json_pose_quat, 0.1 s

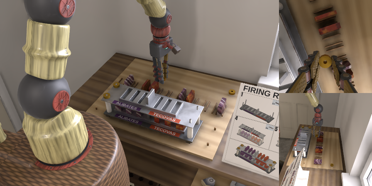R 609 -71 150, 1 0 -100, 95 -30 1, 27. Base. Camera -388 -516 956, 67 38 -63, 44 -90 -8
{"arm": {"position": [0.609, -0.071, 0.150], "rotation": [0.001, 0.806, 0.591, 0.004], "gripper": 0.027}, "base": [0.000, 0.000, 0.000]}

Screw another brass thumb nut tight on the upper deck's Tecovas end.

{"arm": {"position": [0.571, -0.111, 0.157], "rotation": [0.002, 0.743, 0.669, 0.000], "gripper": 0.000}}
